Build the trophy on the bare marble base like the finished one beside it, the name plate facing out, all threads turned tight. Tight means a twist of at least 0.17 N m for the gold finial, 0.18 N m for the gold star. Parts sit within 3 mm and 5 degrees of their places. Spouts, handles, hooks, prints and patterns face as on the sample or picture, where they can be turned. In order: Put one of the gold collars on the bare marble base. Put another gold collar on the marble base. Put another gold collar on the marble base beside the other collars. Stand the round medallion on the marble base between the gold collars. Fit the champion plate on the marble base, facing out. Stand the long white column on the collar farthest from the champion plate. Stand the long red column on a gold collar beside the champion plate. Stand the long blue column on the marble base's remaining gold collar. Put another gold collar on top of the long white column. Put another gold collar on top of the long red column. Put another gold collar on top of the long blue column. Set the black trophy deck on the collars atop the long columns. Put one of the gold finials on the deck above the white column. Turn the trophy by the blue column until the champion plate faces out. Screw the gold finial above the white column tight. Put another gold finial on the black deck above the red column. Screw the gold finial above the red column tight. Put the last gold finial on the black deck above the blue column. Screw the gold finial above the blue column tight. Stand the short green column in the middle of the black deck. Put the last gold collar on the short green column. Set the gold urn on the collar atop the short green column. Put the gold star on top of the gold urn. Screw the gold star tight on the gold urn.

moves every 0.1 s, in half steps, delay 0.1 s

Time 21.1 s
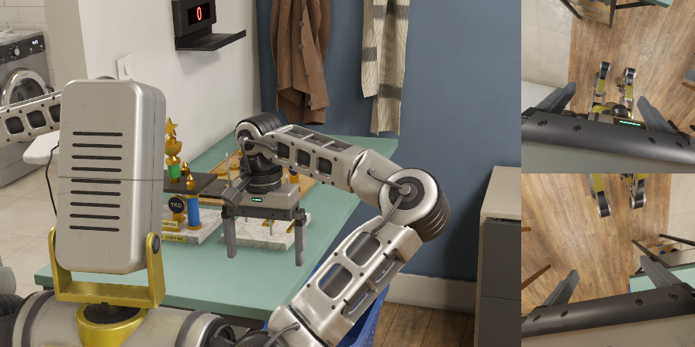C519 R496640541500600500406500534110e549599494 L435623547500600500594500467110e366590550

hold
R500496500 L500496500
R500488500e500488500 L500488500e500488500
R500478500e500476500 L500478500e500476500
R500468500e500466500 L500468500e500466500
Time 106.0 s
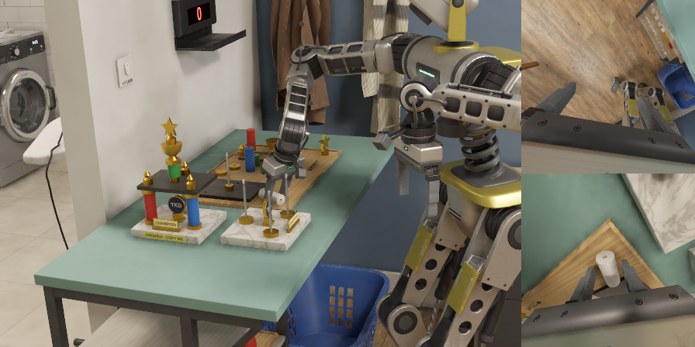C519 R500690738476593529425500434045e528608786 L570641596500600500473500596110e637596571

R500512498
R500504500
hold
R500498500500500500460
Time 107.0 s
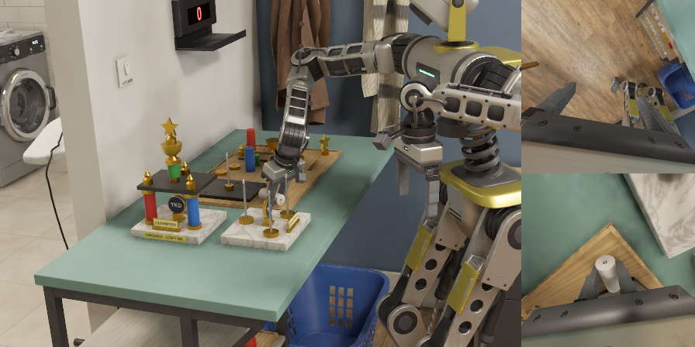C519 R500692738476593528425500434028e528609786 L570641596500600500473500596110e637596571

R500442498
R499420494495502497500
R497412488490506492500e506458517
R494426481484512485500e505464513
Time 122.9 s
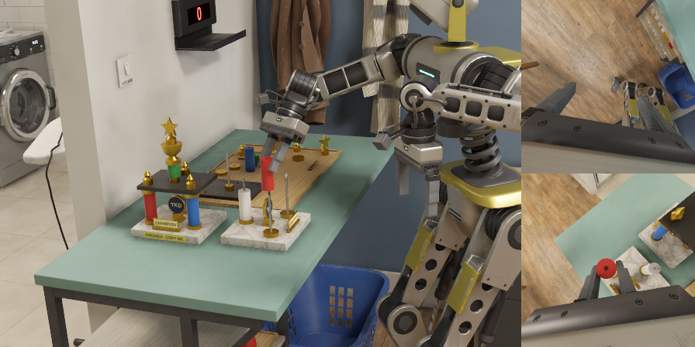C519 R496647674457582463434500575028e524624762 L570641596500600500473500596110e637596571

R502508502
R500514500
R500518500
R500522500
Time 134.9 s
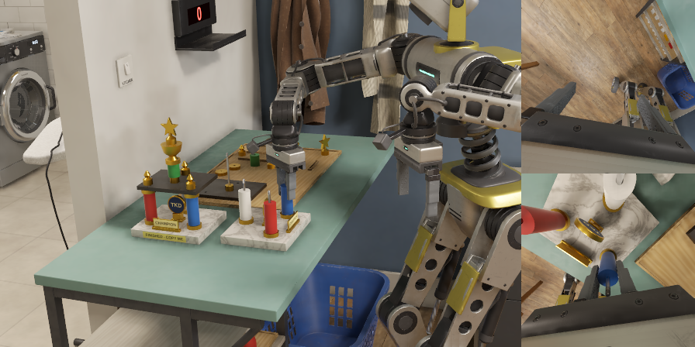C519 R508676702500600500448500586029e524616773 L570641596500600500473500596110e637596571

R500500500500500500515
hold
hold
hold
R500486500
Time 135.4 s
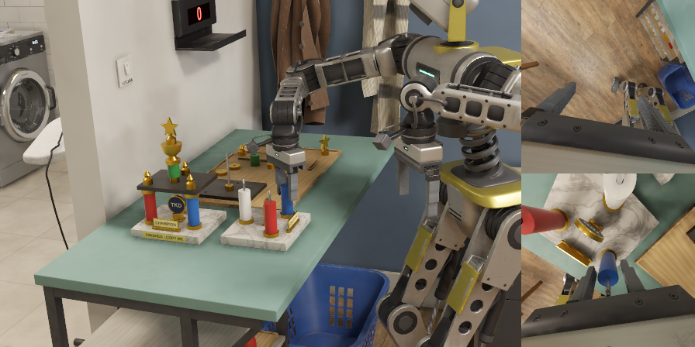C519 R508676702500600500448500586044e524616773 L570641596500600500473500596110e637596571

R500458500
R500428502
R501408506
R503414530
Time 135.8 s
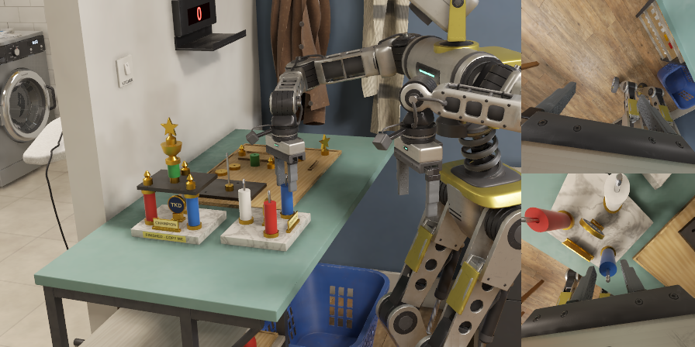C519 R508667703500600500448500586044e523612773 L570641596500600500473500596110e637596571

R505444567
R507480595
R510504604
R510516606
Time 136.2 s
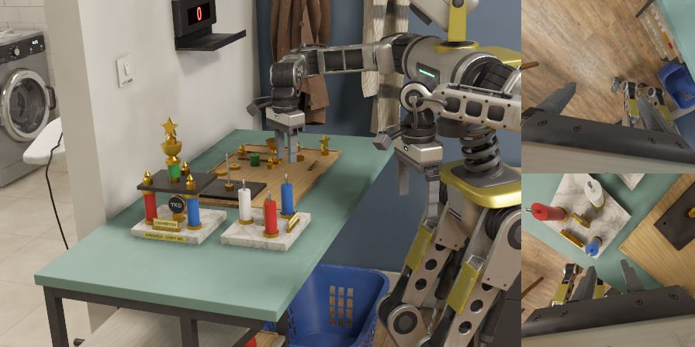C519 R509654715499600500448500586044e527606785 L570641596500600500473500596110e637596571

R510520606
R510520606
R511520608
R511518608
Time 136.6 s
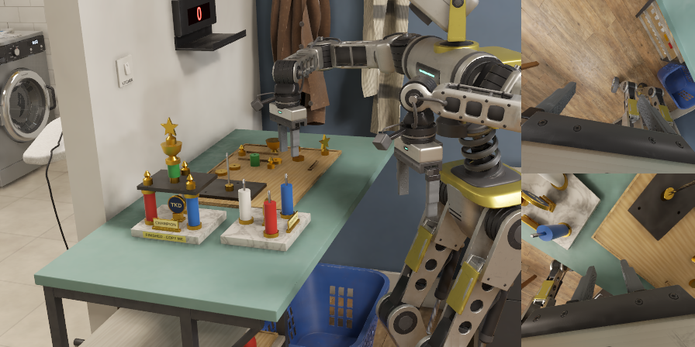C519 R512658738500600500448500586044e541606804 L570641596500600500473500596110e637596571

R510518606
R510520606
R510520606
R511518608502500498506
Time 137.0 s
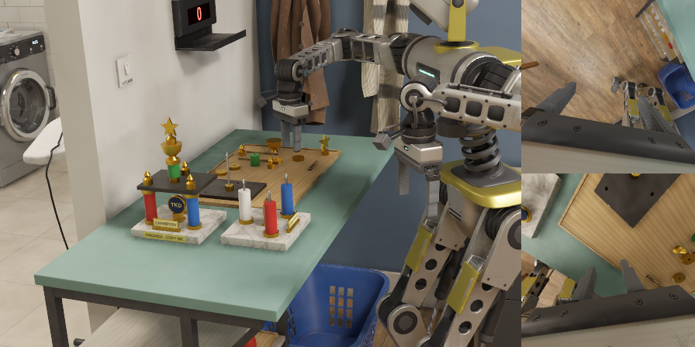C519 R514662762500600500448500586044e560602818 L570641596500600500473500596110e637596571

R511518608
R508520607
R508520607
R510518606e550486511
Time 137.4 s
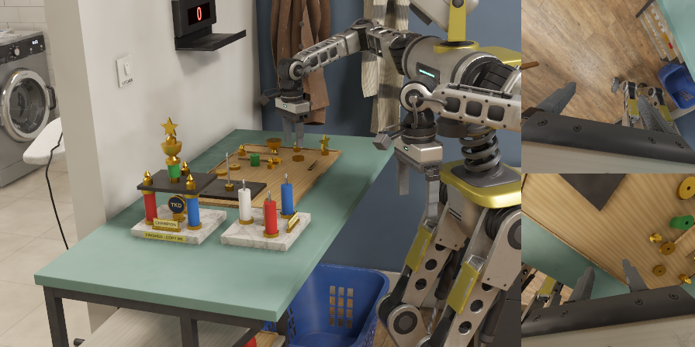C519 R516667785501600500448500586050e575596823 L570641596500600500473500596110e637596571

R510518606e549492509
R510518606
R511520608
R508526597
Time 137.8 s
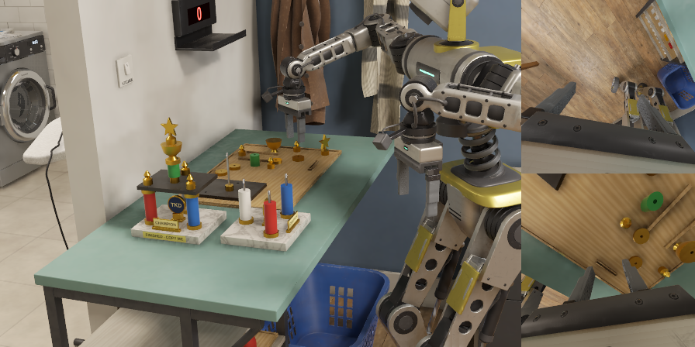C519 R518671809501600500448500586050e585594825 L570641596500600500473500596110e637596571

R507540576
R503548549
R501544522
R499534506
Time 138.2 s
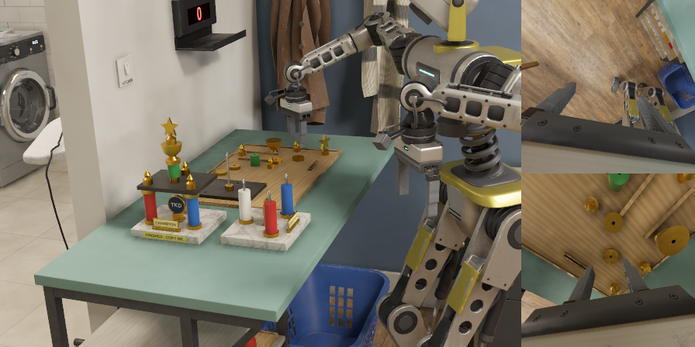C519 R520679826501600500448501586050e585593825 L570641596500600500473500596110e637596571

R500526500
R500516500
R500508500
hold
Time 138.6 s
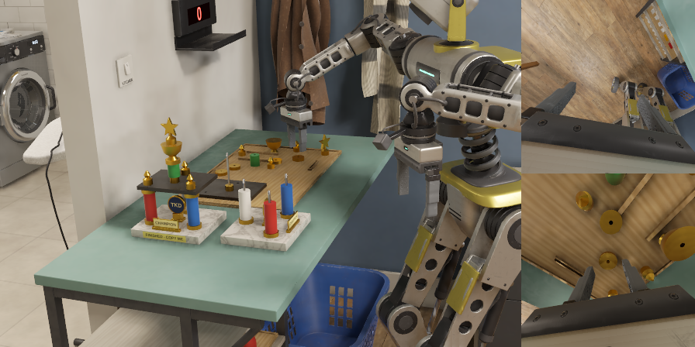C519 R520685826501600500448500586050e582594825 L570641596500600500473500596110e637596571

hold
hold
R502520500
R502538500500500502500
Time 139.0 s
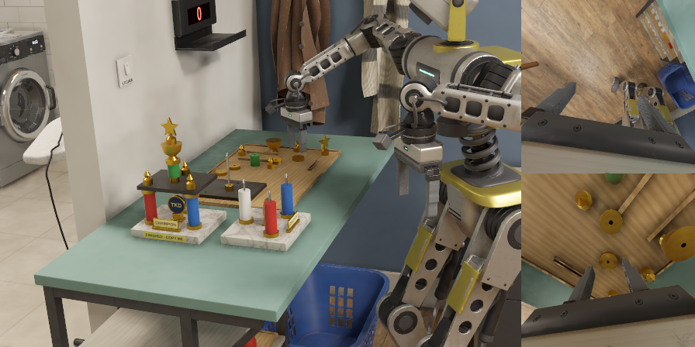C519 R520685826501600500448500586050e582594825 L570641596500600500473500596110e637596571

R500538498
R500528500
R500514500
hold
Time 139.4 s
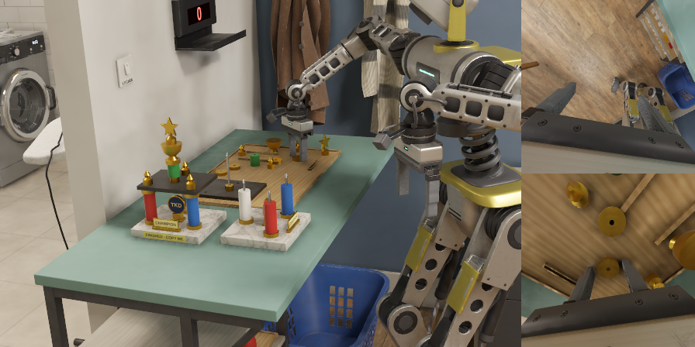C519 R520693826500600501448500586050e579596824 L570641596500600500473500596110e637596571

hold
R502500500500500500460
R500500500500500500460
R500500500500500500460
R500500500500500500490
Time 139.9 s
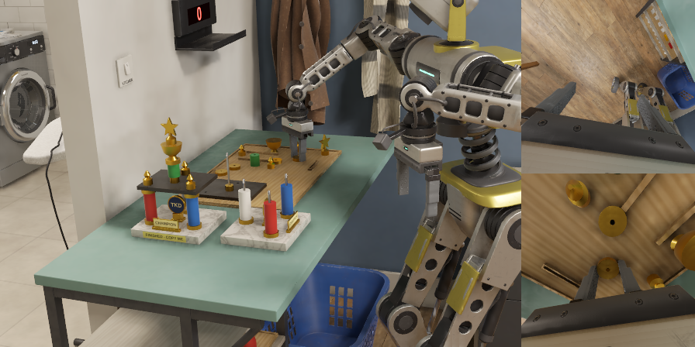C519 R520693826500600500448499586036e579596824 L570641596500600500473500596110e637596571

R500500500500500500490
R500500500500500500490
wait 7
R500472498
R498444490
R490436463
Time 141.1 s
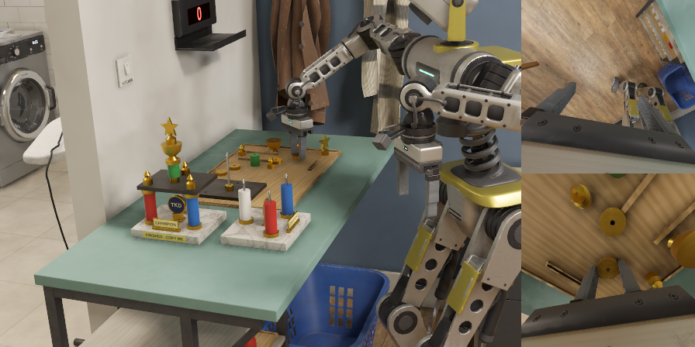C519 R520689826500600500448499586036e580595824 L570641596500600500473500596110e637596571

R478442431
R471454410
R471468400
R470474396
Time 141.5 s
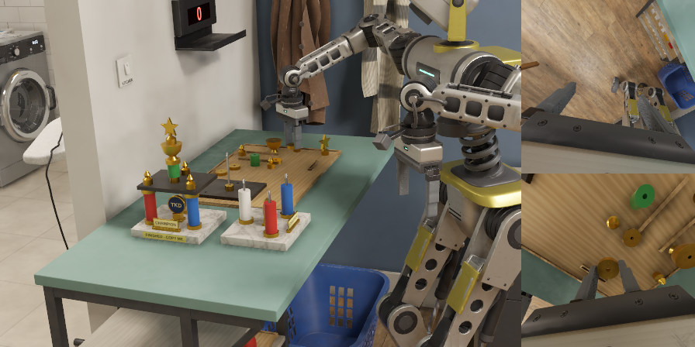C519 R515677810500600501448499586036e581594825 L570641596500600500473500596110e637596571

R470472398
R470472398
R470474396
R470474396
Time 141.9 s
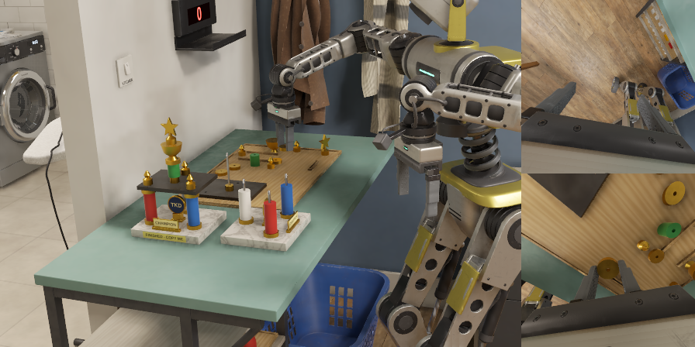C519 R509671788500600501448499586036e571598823 L570641596500600500473500596110e637596571

R470472398
R468472398e428514465
R468474398e424508456
R468472398
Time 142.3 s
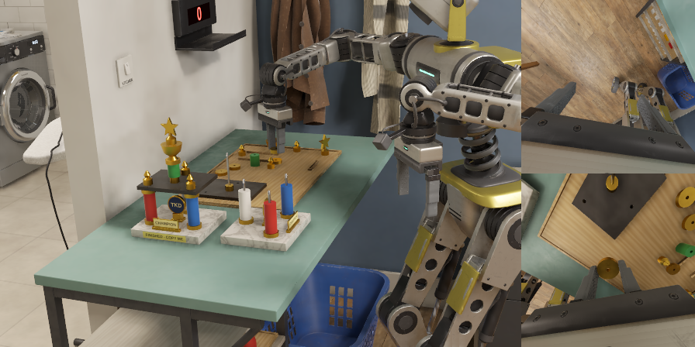C519 R502665766500600501448499586036e556603816 L570641596500600500473500596110e637596571

R472474398
R470472396498500500500
R470472396
R470472398
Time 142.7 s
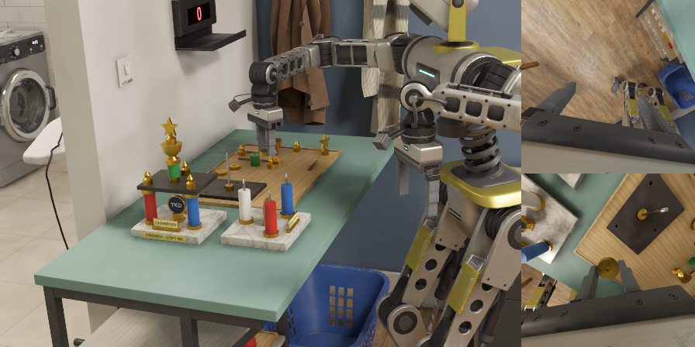C519 R495659743500600500448500586036e540604803 L570641596500600500473500596110e637596571

R470472398
R470472398
R468474398
R468474398
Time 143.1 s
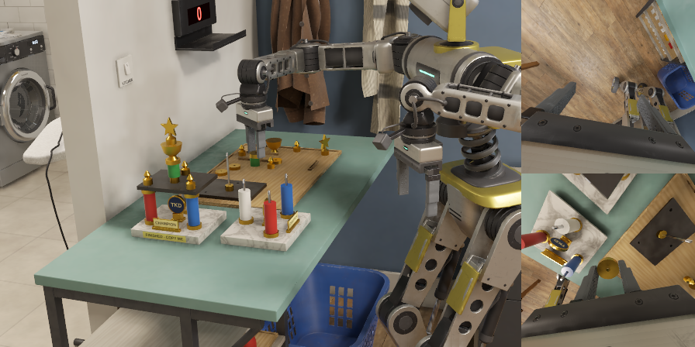C519 R489653721500600500448500586036e527604785 L570641596500600500473500596110e637596571

R471476400
R475490409
R479510427
R486528456
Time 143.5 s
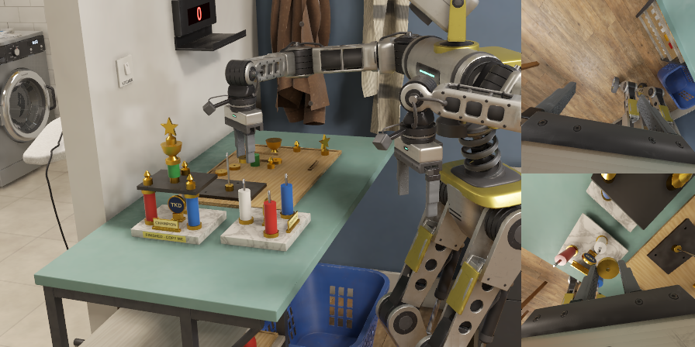C519 R483650700500600500448500586036e520602764 L570641596500600500473500596110e637596571

R494536483
R500532498
R500524502
R500512500
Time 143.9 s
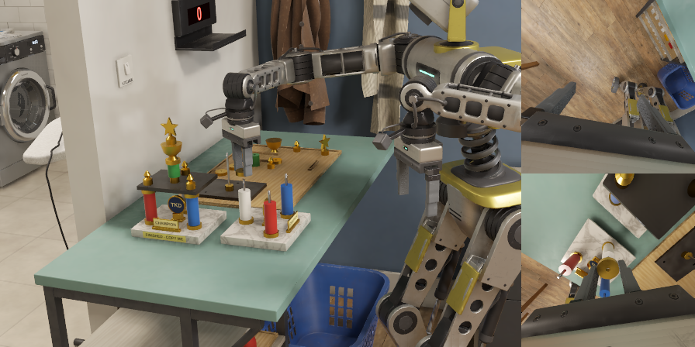C519 R482657696500600500448500586036e519605758 L570641596500600500473500596110e637596571

R500504500
hold
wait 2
R500502500
R500508500502500498500
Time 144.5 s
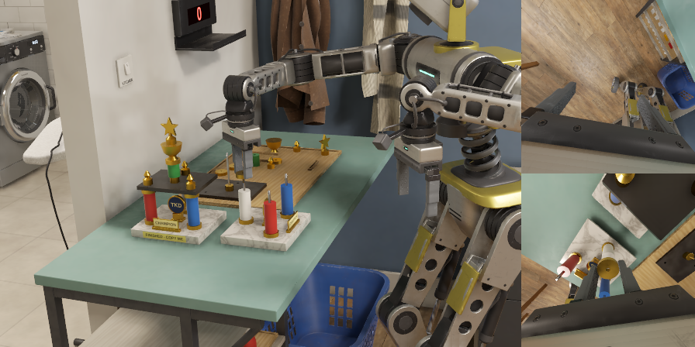C519 R482658696500600500448500586036e519606758 L570641596500600500473500596110e637596571

R500512500
R500514500
R500516500
R500520500
